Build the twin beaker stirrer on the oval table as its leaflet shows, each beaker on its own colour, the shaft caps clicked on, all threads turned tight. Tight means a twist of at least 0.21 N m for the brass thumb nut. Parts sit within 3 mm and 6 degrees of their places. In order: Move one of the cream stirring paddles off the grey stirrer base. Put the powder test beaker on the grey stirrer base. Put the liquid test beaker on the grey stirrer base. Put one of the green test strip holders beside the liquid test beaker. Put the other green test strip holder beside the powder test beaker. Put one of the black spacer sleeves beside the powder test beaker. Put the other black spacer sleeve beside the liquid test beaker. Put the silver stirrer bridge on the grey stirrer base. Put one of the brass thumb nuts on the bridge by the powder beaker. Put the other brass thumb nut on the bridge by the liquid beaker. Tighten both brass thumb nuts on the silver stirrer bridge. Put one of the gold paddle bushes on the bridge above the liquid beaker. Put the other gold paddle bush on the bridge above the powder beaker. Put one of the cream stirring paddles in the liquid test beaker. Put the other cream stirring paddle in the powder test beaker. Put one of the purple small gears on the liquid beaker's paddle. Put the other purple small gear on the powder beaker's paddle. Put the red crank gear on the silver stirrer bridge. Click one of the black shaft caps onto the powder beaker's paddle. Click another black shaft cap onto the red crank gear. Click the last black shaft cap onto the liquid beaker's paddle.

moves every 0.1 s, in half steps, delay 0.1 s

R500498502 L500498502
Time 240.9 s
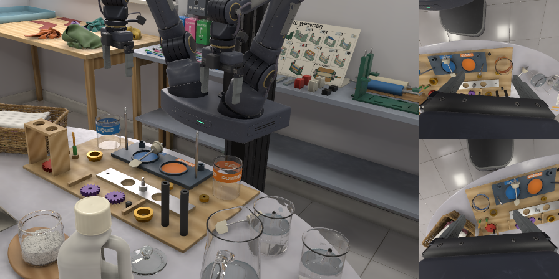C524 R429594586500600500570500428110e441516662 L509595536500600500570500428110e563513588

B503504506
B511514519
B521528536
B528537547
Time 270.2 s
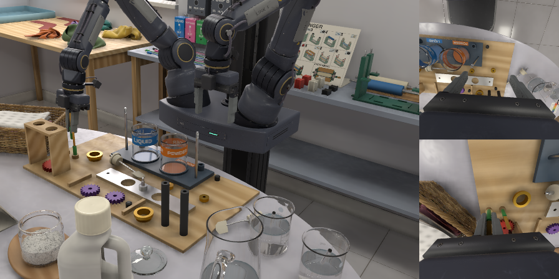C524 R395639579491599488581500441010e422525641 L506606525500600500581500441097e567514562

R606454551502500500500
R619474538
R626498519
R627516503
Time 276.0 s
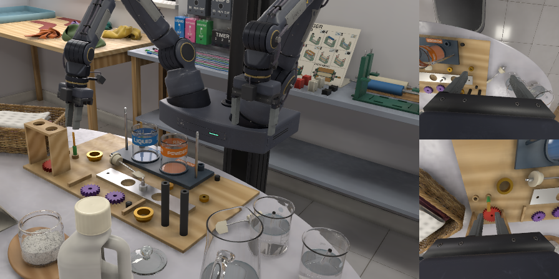C524 R396634564487598483581500441025e423526631 L530606508500600500581500441097e572514565

R502518502
R502538504
R502550504
R500548502
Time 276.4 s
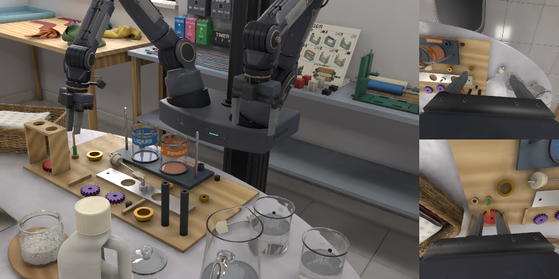C524 R396641564488598483581500441025e421529628 L530606508500600500581500441097e572514565

R502550502
R502548502
R500546502e480526479
R500542500e481526481
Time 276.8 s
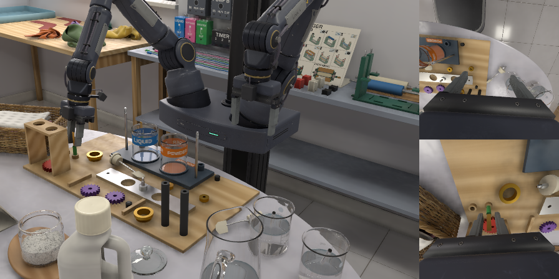C524 R396651564488598483581500441025e418534622 L530606507500600500581500441097e572514565

R500524502e489516487
Re499504492
R502498502500500500500
R502498500500500500474
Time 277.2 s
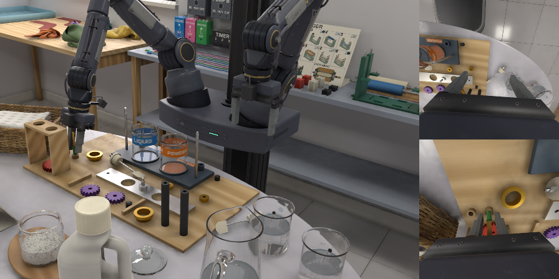C524 R396655564488598483581500441025e417535621 L530606508500600500581500441097e572514565

hold
hold
hold
hold
hold
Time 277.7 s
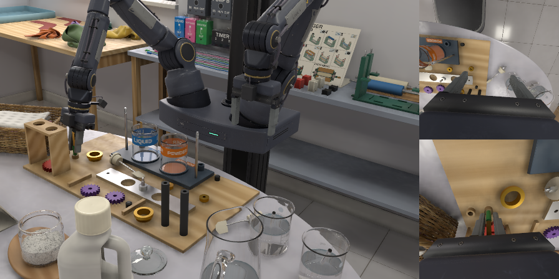C524 R396655564487598483581500441011e417535621 L530606508500600500581500441097e572514565

hold
hold
R506474502
R518446499
R547422491
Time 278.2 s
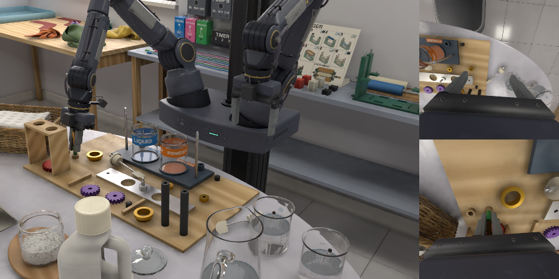C524 R397652564487598483581500441010e419532623 L530606507500600500581500441097e572514565

R571412487
R585408484
R591406484
R597414481
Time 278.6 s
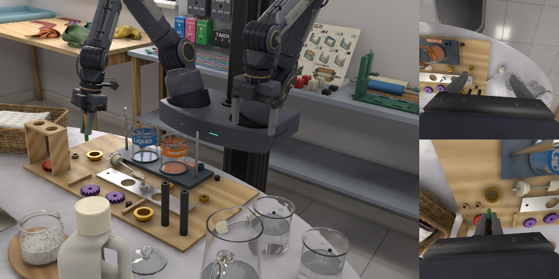C524 R412634561487598483581500441010e430522629 L530606508500600500581500441097e572514565

R607422480
R613446478
R623464475
R629482475
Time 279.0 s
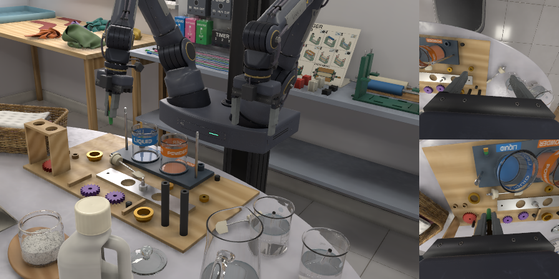C524 R434620557487598483581500441010e439517631 L530606508500600500581500441097e572514565

R629494475
R629498475
R629498475e538504447
R629498475
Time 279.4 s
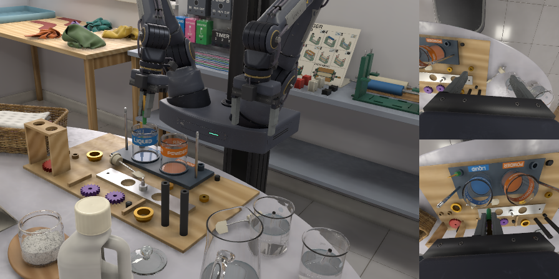C524 R457618552487598483581500441010e446516624 L530606507500600500581500441097e572514565

R627502477
R625514477
R615532480
R585568484
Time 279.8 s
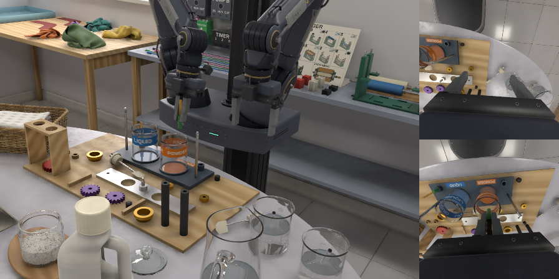C524 R484619547487598483581500441010e457518612 L530606507500600500581500441097e572514565

R553600490
R520598497
R504580502
R498544504
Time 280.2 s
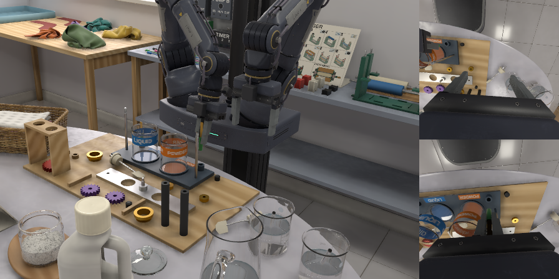C524 R497636545487598483581501441010e469525599 L530606507500600500581500441097e572514565

R498514504
R498500502
hold
hold
hold
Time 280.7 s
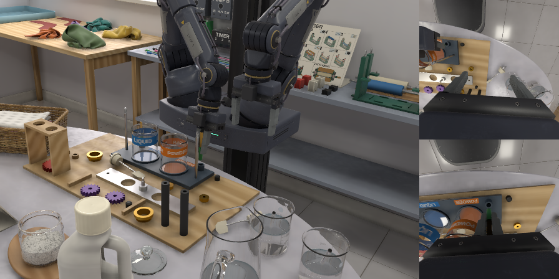C524 R497642545488598483581500441010e471527596 L530606507500600500581500441097e572514565

hold
R498498504
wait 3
R502508504
R504518506
